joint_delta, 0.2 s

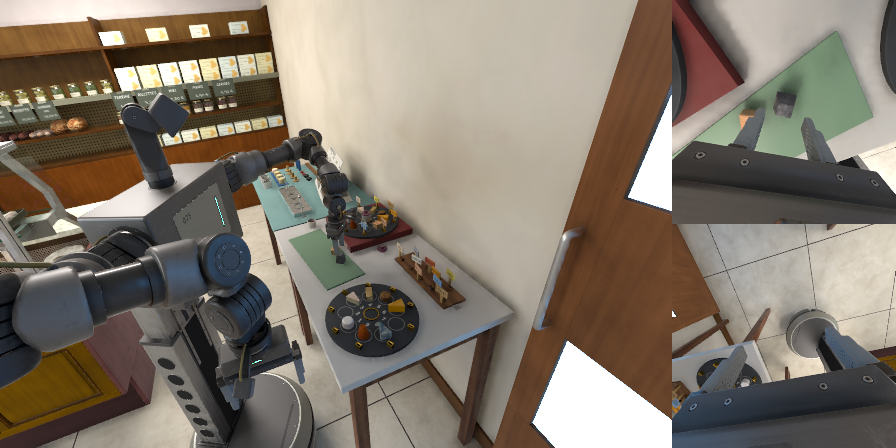R joints 136 51 -130 129 -71 19 -137, 409 -358 1143, 0 0 -100, -88 -47 0, 110. L joints 98 55 -124 117 -64 -8 -44, 422 381 942, 0 0 -100, -22 -98 0, 51. Torso joints 830. Base. Camera 628 -663 1667, -17 85 -50, 99 14 -9

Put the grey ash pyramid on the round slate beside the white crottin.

R501500500502500500502500 L485498498491509490493500 B500500500
